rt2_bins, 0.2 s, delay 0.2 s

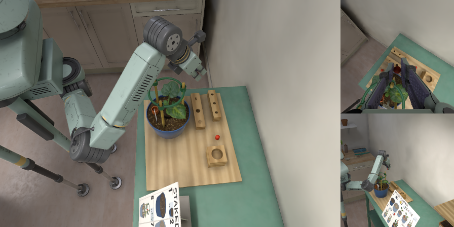R 683 -165 339, 46 20 -86, 40 -92 1, 17. Base. Camera 500 -605 881, 9 49 -87, 97 -25 -4

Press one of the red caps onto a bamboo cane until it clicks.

0 126 128 128 128 128 128 254 128 128 128
